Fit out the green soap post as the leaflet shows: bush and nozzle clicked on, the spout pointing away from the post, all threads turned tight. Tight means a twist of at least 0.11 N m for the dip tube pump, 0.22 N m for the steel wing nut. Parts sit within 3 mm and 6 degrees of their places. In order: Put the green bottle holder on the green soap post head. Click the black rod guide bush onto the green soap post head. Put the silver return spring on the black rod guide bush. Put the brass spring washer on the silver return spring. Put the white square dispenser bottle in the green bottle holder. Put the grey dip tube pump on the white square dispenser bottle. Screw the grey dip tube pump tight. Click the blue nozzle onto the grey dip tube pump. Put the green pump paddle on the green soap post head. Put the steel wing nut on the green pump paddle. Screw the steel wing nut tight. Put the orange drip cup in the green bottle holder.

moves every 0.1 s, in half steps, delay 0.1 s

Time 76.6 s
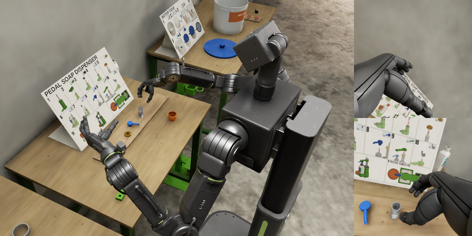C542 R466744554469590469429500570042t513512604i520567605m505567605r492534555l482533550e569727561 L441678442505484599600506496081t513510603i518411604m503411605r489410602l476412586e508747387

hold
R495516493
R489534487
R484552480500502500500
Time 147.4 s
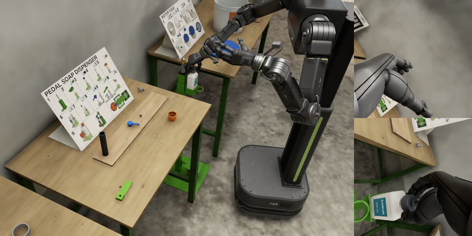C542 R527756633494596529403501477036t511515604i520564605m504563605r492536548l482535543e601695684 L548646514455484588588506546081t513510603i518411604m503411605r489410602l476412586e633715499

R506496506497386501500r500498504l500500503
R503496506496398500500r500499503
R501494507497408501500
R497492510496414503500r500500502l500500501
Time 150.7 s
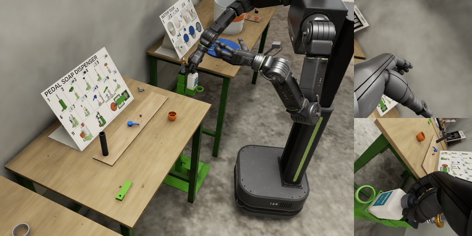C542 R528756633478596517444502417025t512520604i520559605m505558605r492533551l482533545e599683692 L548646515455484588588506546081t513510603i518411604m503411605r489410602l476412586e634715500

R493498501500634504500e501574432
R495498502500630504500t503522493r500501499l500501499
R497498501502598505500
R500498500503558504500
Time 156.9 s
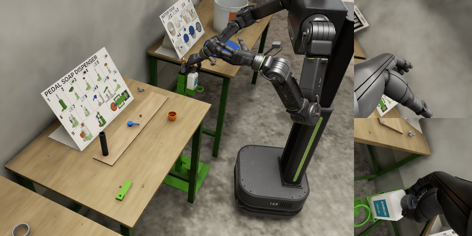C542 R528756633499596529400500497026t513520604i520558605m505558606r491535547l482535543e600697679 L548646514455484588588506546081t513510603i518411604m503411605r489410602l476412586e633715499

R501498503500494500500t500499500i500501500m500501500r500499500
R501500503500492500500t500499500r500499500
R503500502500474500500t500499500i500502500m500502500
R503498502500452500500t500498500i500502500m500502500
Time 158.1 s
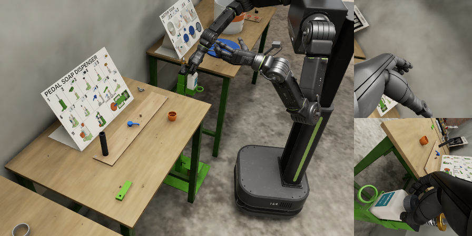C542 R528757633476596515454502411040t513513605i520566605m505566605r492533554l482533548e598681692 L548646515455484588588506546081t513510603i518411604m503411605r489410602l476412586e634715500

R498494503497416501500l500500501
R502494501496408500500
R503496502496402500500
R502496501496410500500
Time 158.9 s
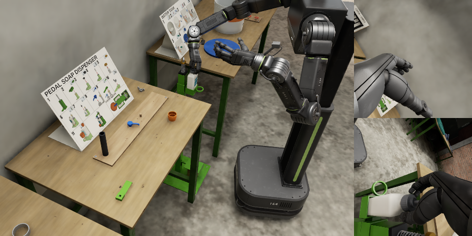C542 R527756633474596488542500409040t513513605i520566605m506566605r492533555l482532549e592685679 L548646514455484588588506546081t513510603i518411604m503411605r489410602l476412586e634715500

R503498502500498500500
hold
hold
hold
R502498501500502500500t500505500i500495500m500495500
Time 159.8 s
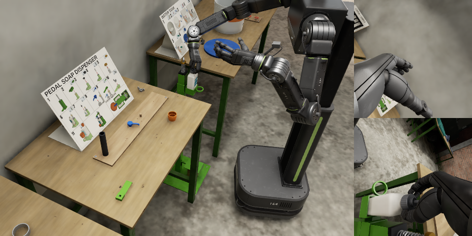C542 R527756633474596488542500409032t513517605i520561605m506561605r492533555l482532549e592685679 L548646515455484588588506546081t513510603i518411604m503411605r489410602l476412586e634715500

R503498502500518500500t500499500i500500499m500496500
R502500501502542501500t500505499i500498500m500499500
R503500499500566500500t501515497i499494499m499496499r500501498l500501499
R504500497500584500500t502523494i499490498m499492497r500500497l501500498e529484559
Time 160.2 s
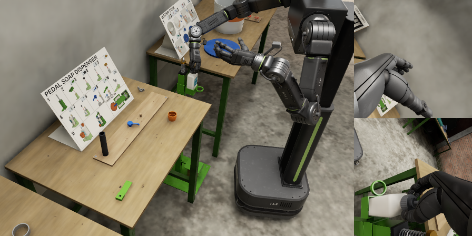C542 R527756633472596493528501404029t512518605i520559605m506559605r492533555l482532549e593685682 L548646515455484588588506546081t513510603i518411604m503411605r489410602l476412586e634715500

R504500497499590502500t503523493i499488497m499490496
R504498497499592502500t503523493i498487496m500488496r500500498l501500498
R504498497497590501500i498486496m500489496r500500498l501500498e503468527
R505498496496586503500r500500498
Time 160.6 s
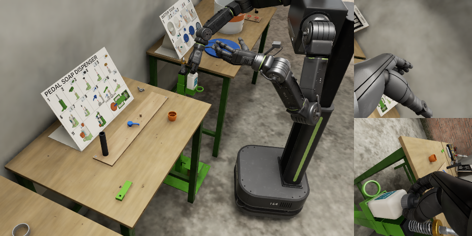C542 R527756634473596509478503402026t512520604i520559605m505558605r492534552l483533547e597682690 L548646515455484588588506546081t513510603i518411604m503411605r489410602l476412586e634715500

R504498493496582503500r500500498l500500498
R503498495496586503500
R497498498498604503500t504523493m500490497r500500498l500500498
R496498500501626503500e513578448
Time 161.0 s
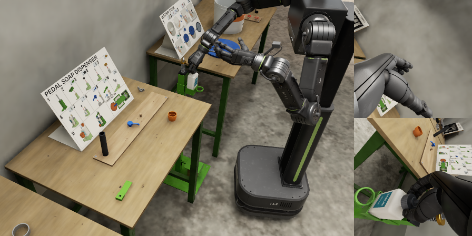C542 R528756633480596519436502423026t511520605i520558605m505558605r492533550l482533545e599683692 L548646515455484588588506546081t513510603i518411604m503411605r489410602l476412586e634715499

R493498501501634503500
R495498502502626505500
R497498501503590504500t504523493r500501499l500501500
R502498501503552504500
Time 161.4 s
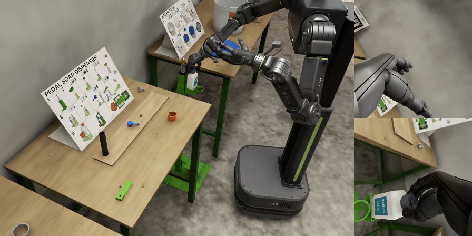C542 R527756633496596528402501481026t512520605i520558605m505558605r492533549l482533544e600694683 L548646515455484588588506546081t513510603i518411604m503411605r489410602l476412586e634715499

R503498502502522501500
hold
hold
hold
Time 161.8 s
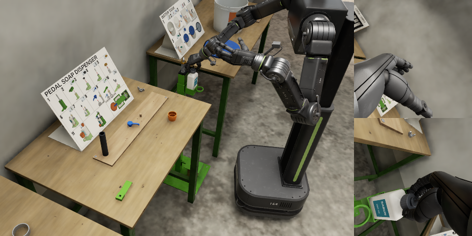C542 R527756633499596529400500496026t512520605i520558605m505558605r492534548l482534544e600697678 L548646515455484588588506546081t513510603i518411604m503411605r489410602l476412586e634715500

R502498501500498500500t503513497i499493498m500494498
R502498501500496500500t500501500i500499500m500499500
R503498502500494500500t500499500i500501500m500501500
R503500502500492500500t500499500i500502500m500502500
R503500502500476500500t500499500i500502500m500502500
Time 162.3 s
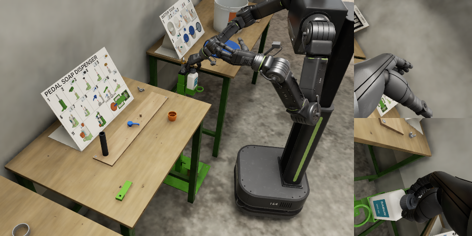C542 R527756633499596529400501495029t512518605i521559605m505559605r492534548l482534544e600697679 L548646514455484588588506546081t513510603i518411604m503411605r489410602l476412586e634715500

R503498502500452500500t500498500i500503500m500503500e505480537
R504498505500414500500t500494500i500506500m500506500r500500502l500500501
R506500506500384500500t500495500m500505500r500499503l500500503
R508498507498378499500t500497500i499502500r500499503l500499502e497430563
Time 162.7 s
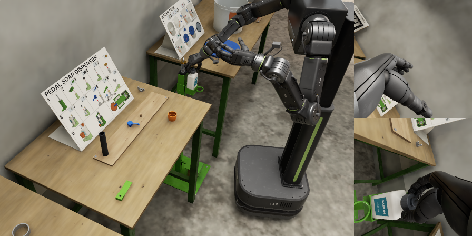C542 R527756633493596528404501472035t512516605i521563605m505563605r492534548l482534544e601695684 L548646514455484588588506546081t513510603i518411604m503411605r489410602l476412586e634715499

R506498506497386501500r500500505l500499504e482420545
R504496505496398500500e467414523
R501496507497408501500l500500503
R497494510497416501500
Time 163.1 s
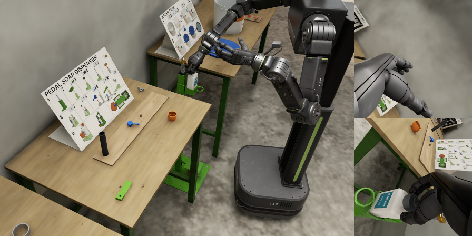C542 R528757633478596518442502419041t512512605i520565605m505566605r492534554l482532548e599683692 L548646515455484588588506546081t513510603i518411604m503411605r489410602l476412586e634715499

R495492509498420503500r500500501
R498492503497418501500e505542475
R501494503497408501500e497548457
R503498502496400500500
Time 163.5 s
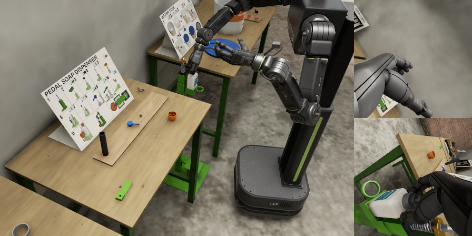C542 R527756634473596509479503402041t512512605i520565605m505566605r492534555l482533549e597680691 L548646515455484588588506546081t513510603i518411604m503411605r489410602l476412586e633715499

R503498502496410500500
R503498499496428500500
R503498499497454501500
hold
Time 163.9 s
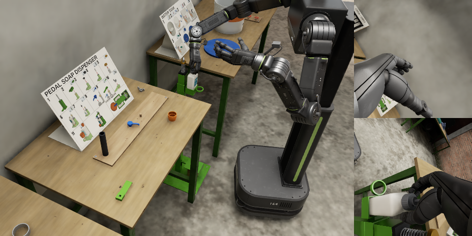C542 R527756634473596491534500406041t512512605i520565605m505566605r492534555l482533550e593686681 L548646515455484588588506546081t513510603i518411604m503411605r489410602l476412586e634715500

hold
hold
hold
hold
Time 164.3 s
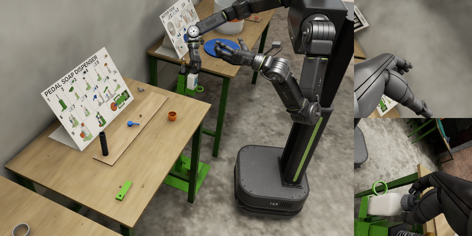C542 R527756633474596487544500410041t512512605i520565605m505566605r492534555l482533550e592686678 L548646515455484588588506546081t513510603i518411604m503411605r489410602l476412586e634715500

R502498501502502501500t501506500i500495500m500495500
R502498501502504501500
R503498502500506500500i500495500m500495500
R503498502500506500500t500505500i500495500m500495500
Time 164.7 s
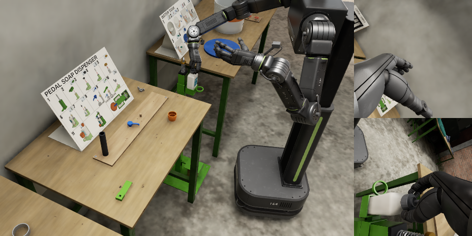C542 R527756633473596488542501409032t513517605i520561605m505562605r492534555l482533550e592686678 L548646515455484588588506546081t513510603i518411604m503411605r489410602l476412586e634715500

R503498502500510500500t500505500i500495500m500495500
R502500501500518500500t500501500i500499500m500494500
R502500501500542500500t501509498i500496499m500497499e518496538
R503500499500566500500t502518495i499492498m500494497r500500498l500501498
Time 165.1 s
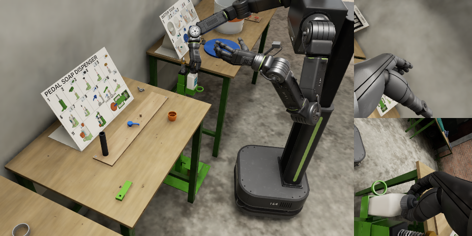C542 R527756633473596490536501407029t512517605i520559606m505558606r492534555l482533550e593686680 L548646515455484588588506546081t513510603i518411604m503411605r489410602l476412586e634715500

R504500497500582500500t502523493i499490497m499492496l501500498
R505498498499588502500t503523493i498489497m499490496r500500497l501501498
R504498497499588502500l501501498e506462538
R504498497497586501500r500500498l500500498
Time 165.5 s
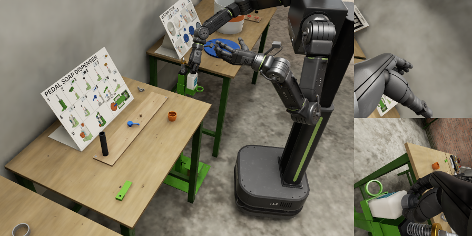C542 R527756634472596503498502400026t512520604i520559605m505559605r492534553l482533548e597684689 L548646515455484588588506546081t513510603i518411604m503411605r489410602l476412586e634715500

R504498493496584503500i499488497r500500498l500500498e506490515
R504498493496584503500e519528506
R501498494496586503500r500500498l500500498
R497498498498604503500
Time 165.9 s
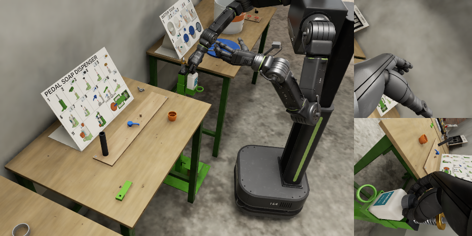C542 R528756633477596517448502415026t512520605i520558605m505558605r492534551l482534545e598681692 L548646515455484588588506546081t513510603i518411604m503411605r489410602l476412586e634715500

R495498502500626504500r500500498
R493498501500636504500e499570431
R495496502500630504500
R497496501501594503500r499501499l500501499
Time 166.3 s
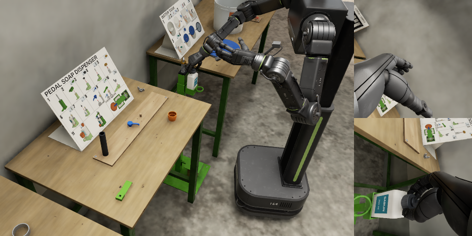C542 R527756633492596527406502465025t512520605i520558605m505558605r492534549l482534544e601693687 L548646515455484588588506546081t513510603i518411604m503411605r489410602l476412586e634715499

R502498501502554501500
R503498504
R503498504502508501500
R503498504r500501499
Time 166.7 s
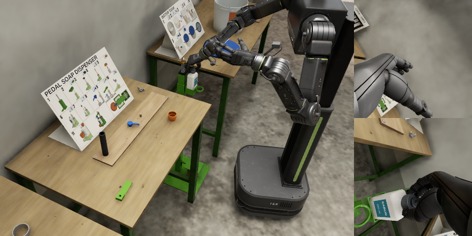C542 R527756633500596528400501496025t512520605i520558605m505558605r491534548l482535543e599697679 L548646514455484588588506546081t513510603i518411604m503411605r489410602l476412586e633715499

hold
hold
R502500501500498500500t502513496i499493498m500494498e496492500
R502500501500496500500t500502500i500499500m500499500
R503498502500494500500t500499500i500501500m500501500
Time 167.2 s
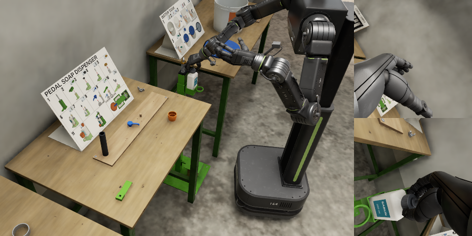C542 R527756633499596529400501497026t512520605i520558605m505558605r491535547l482535543e599697678 L548646515455484588588506546081t513510603i518411604m503411605r489410602l476412586e634715499

R503498502500492500500t500499500i500502500m500502500
R503498502500474500500t500499500i500502500m500502500
R503498502500452500500t500498500i500503500m500503500
R505498503500414500500t500494500i500506500m500506500r500499502l500500501
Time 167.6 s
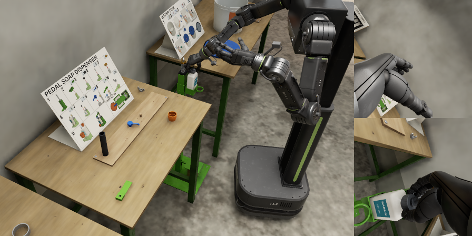C542 R527756633498596529400501491030t512518605i520561605m505561605r491535547l482535543e599695680 L548646515455484588588506546081t513510603i518411604m503411605r489410602l476412586e634715500

R507500504500384500500t501495500i500504500m500504500r500499503l500499503e507446570
R509500505498378499500e495432562
R508498507497388501500r500499505l501499505e482420545
R506496506496400500500m501500500e469418522
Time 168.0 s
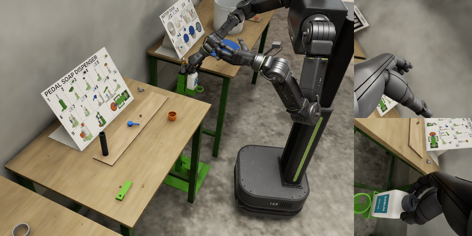C542 R528757633484596525420502440040t513513605i520565605m505565605r492534550l482534545e600689689 L548646515455484588588506546081t513510603i518411604m503411605r489410602l476412586e634715499

R502496508497410501500l500500502
R498494508497420501500t500501500r500500502l500500502
R496492507498424503500e497510489
R498494503497424501500e511550481
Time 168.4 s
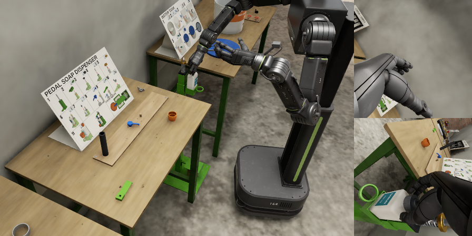C542 R528757634474596513462502407040t513512605i520565605m506565605r492533554l482533549e596677692 L548646515455484588588506546081t513510603i518411604m503411605r489410602l476412586e634715499

R501496503497414501500i499500500r500500501
R503498504496404500500
R503498502496406500500
R503498499497422501500
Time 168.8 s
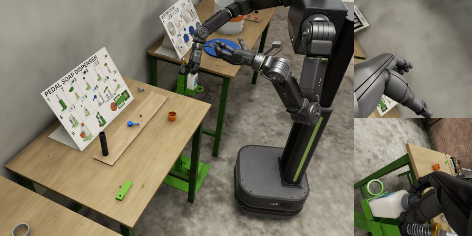C542 R527756634472596500508502400040t513513605i520565605m506565605r492533555l482533550e596685687 L548646515455484588588506546081t513510603i518411604m503411605r489410602l476412586e634715499

R503498499497446501500
R503496499500470500500
R503498502
hold
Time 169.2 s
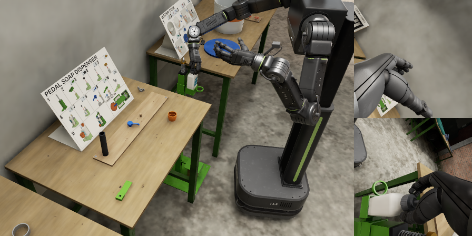C542 R527756633474596488542500409040t513513605i520565605m506565605r492533555l482533550e592686679 L548646514455484588588506546081t513510603i518411604m503411605r489410602l476412586e634715499

hold
hold
R502498501500502500500t500504500i500497500m500496500
R502498501500504500500t500505500i500495500m500495500
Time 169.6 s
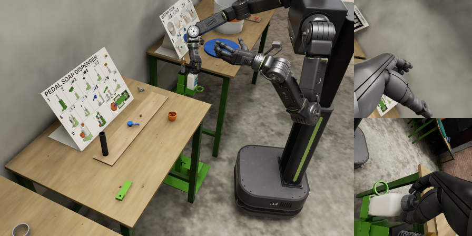C542 R528756634474596488544500410040t513513605i520565605m506565605r492533555l482533550e592686678 L548646515455484588588506546081t513510603i518411604m503411605r489410602l476412586e634715499

R503498502500506500500t500505500i500495500m500495500
R503498502500508500500t500505500i500495500m500495500
R504498500499510502500t500505500i500495500m500495500
R503498499499518502500t500500499i500497500m500495500
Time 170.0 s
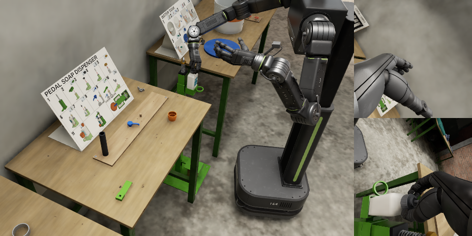C542 R528756634474596489541500409030t513518605i520560606m506560605r492533555l482533550e592686679 L548646515455484588588506546081t513510603i518411604m503411605r489410602l476412586e634715499

R503500499502542501500t500506498m500498499
R503500499502568501500t501516496i499494498m499495497r500501498l500500498e527492554
R503500499500584500500t502524493i499491497m499492496r500500497
R503498499499592502500t503523493i499489497m499490496l501500498
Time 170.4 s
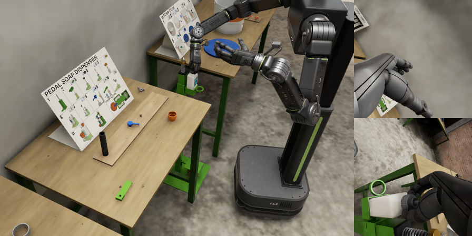C542 R527757634472596497517502401027t512519604i520559605m505558605r492534554l482533549e595686684 L548646514455484588588506546081t513510603i518411604m503411605r489410602l476412586e634715499

R503498499497594501500r500500498l501500498
R505498496497592501500i499488497r500500498e506474526
R506498494496588503500t502521494r500500498l500500498
R504498493496588503500r500500498l500500498
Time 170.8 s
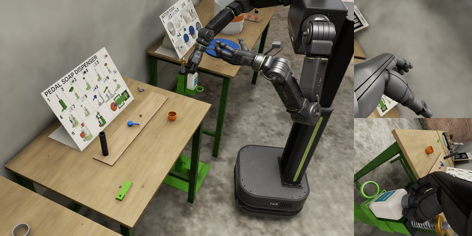C542 R527757634474596511471503404025t513521604i520559605m505558605r492534552l483533547e598681691 L548646515455484588588506546081t513510603i518411604m503411605r489410602l476412586e634715499

R500498496498594503500
R497498498498614503500r500500498l500500498
R493498501500632504500e511578440
R495498502500634504500
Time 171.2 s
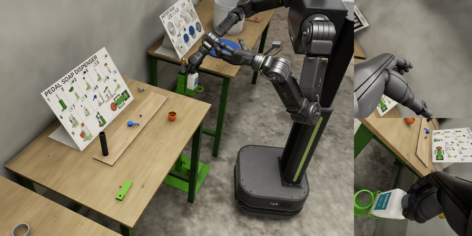C542 R528757633484596523422502438025t512520604i520558605m505558605r492533549l482533545e601688691 L548646515455484588588506546081t513510603i518411604m503411605r489410602l476412586e634715500

R496496500503618504500r500501499l500501499
R500498500503578504500
hold
R503498502502516501500
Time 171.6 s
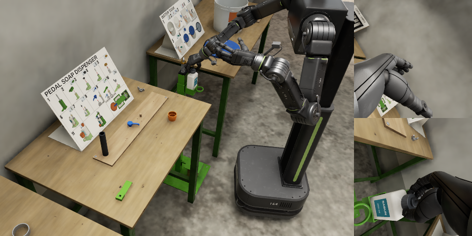C542 R527756633498596528400500493025t512520604i521558605m505558605r492534548l482534544e601698680 L548646514455484588588506546081t513510603i518411604m503411605r489410602l476412586e634715499

Rt504522493r500501499l500501499
hold
Rt504520494i498489497m500491497
R502498501500498500500t501509498i499495499m500496499
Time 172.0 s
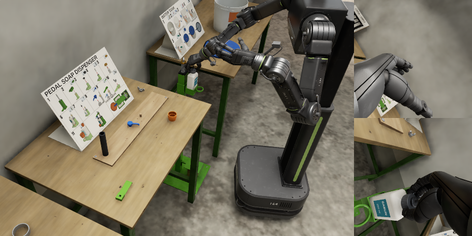C542 R527756633499596529400500497025t513520604i521558605m505558605r492535547l482535543e600699678 L548646515455484588588506546081t513510603i518411604m503411605r489410602l476412586e634715500

R503498502500496500500t499500500i500501500m500501500r500499501l500499501
R503500502500494500500t499499500m500501500
R503500502500494500500t499499500i500502500m500502500
R503500502500480500500t500498500i500502500m500502500
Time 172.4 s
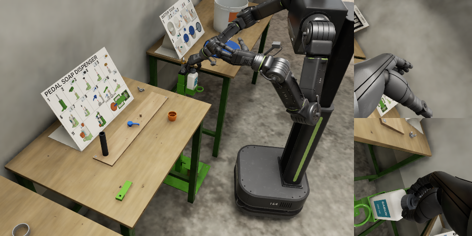C542 R527756633499596529400501494029t512518604i521560605m505560605r492534548l482534543e601698678 L548646515455484588588506546081t513510603i518411604m503411605r489410602l476412586e634715500

R503498502500460500500t500497500i500504500m500504500
R505498503500426500500t500494500i500505500m500505500r500500502l501499503e508468555
R507498504500392500500t500496500r500501504
R506498506498378499500r500500504
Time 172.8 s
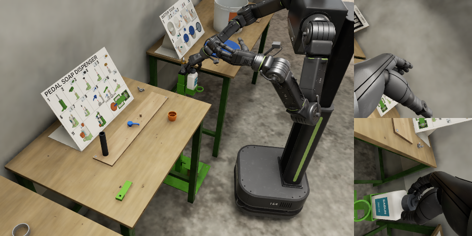C542 R527757633492596528405501469038t512514604i521565605m505564605r492534549l482534545e602697682 L548646514455484588588506546081t513510603i518411604m503411605r489410602l476412586e634715500

R506498506498382499500
R505498507496392500500t501500500r499500502l500500501
R502496508497402501500l500500501
R497494510496410503500r500500502l500500501
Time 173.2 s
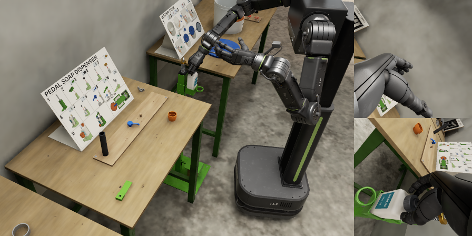C542 R528757633479596520439503421040t512513604i520566605m505566605r492534553l482533547e600686691 L548646515455484588588506546081t513510603i518411604m503411605r489410602l476412586e634715500

R495492509496414503500r500500502l500500501
R497494505497414501500l500500501
R501494503497406501500l500500501
R503496502496400500500l500500501
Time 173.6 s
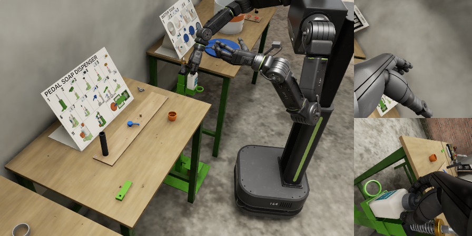C542 R527757634472596505490503400040t513513604i520566605m505566605r492534555l482533548e597682691 L548646515455484588588506546081t513510603i518411604m503411605r489410602l476412586e634715500

R503496499496408500500l500500501
R503496499496428500500
R503498499497454501500
Rl501500501
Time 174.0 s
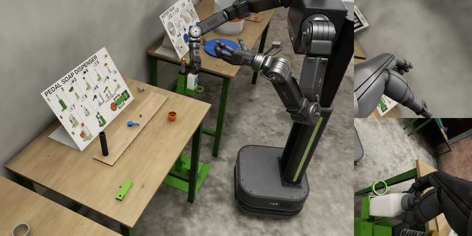C542 R527756634473596489538500407040t513513604i520566605m505566605r492534555l482533549e593686681 L548646515455484588588506546081t513510603i518411604m503411605r489410602l476412586e634715499

hold
hold
hold
hold
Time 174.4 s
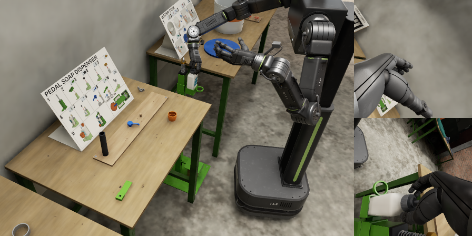C542 R528756634474596487544500410040t513513604i520566605m505566605r492534555l482533550e592686678 L548646515455484588588506546081t513510603i518411604m503411605r489410602l476412586e634715500

Rt500505500i499495500m500495500
R502498501500504500500
R503498502500506500500t500505500i500495500
R503498502500508500500t500504500i500495500m500495500
R503498502500510500500t500504500i500495500m500495500
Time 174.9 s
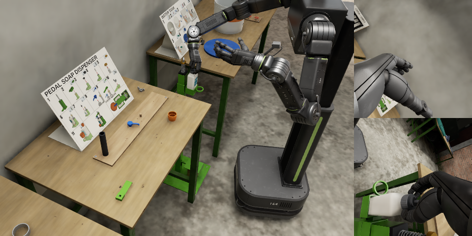C542 R527756634474596488542500409031t513518605i520561605m505561605r492534555l482533550e592686679 L548646515455484588588506546081t513510603i518411604m503411605r489410602l476412586e634715500

R503498499500516500500t500499500i500494500
R503500499500538500500t500505499i500498499m500499499
R503500499500560500500t501514497i499495498m500496498r500500498l500500498
R503500499502582501500t503524493i499492497m500493497
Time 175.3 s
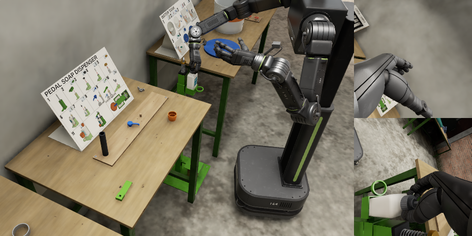C542 R527757634473596492529501404028t512517605i520558605m505558605r492534555l482533550e594686681 L548646514455484588588506546081t513510603i518411604m503411605r489410602l476412586e634715500

R503498499502596501500t503523493i498490498m500491497r500500498e522470558
R504498497499602502500i498488497m500489496r500500498l501500498
R505498496496598503500r500500498e510476531
R506498494495592502500r500500498l501500498
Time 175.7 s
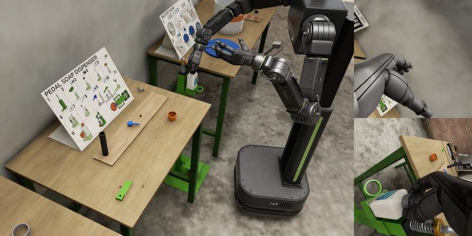C542 R527757634473596510477503403026t513521604i520559605m505558605r492534553l483533547e597683690 L548646515455484588588506546081t513510603i518411604m503411605r489410602l476412586e634715499

R504498493496596503500r500500498l500500498
R498498495498610503500
R496498500500620504500t504521494r500500498l500500498
R492496502502618505500
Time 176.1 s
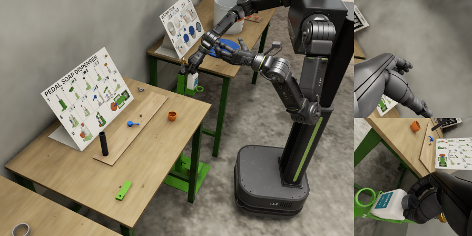C542 R528757633482596521430502429026t509520604i520558605m505558605r492534550l482533545e601687691 L548646515455484588588506546081t513510603i518411604m503411605r489410602l476412586e634715500

R495496504502594505500t508522493r500501498l500501498
R498496503503560504500
Rt510523493i499491498r500501498
hold
